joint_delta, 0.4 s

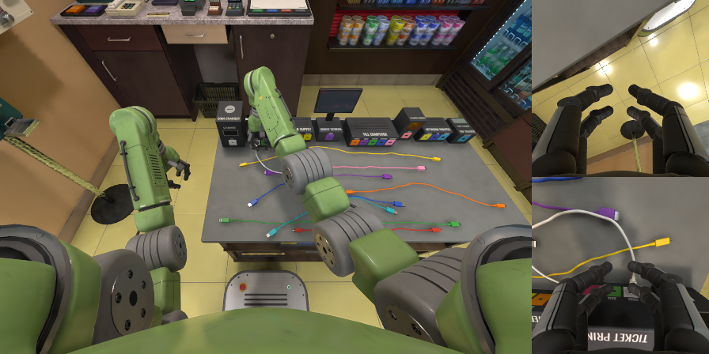R joints -21 44 32 28 130 136 55, 621 18 72, -6 0 -100, -9 100 0, 21, tips 18 -18 147, 18 18 147, -18 19 147, -18 -19 147. L joints 18 -23 90 50 106 165 57, 451 312 80, -2 -3 -100, -87 50 0, 21, tips 18 18 147, 18 -18 146, -18 -18 147, -18 18 147. Torso joints 640. Base. Head 0 58. Camera 103 2 660, 53 0 -85, 0 -100 0

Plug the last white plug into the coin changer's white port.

R585408655452438566248501t500500500i500500500m500500500r500501500 L500500499500500500500501t500501500i500500500m500500500r500500500 B500500500 E499500
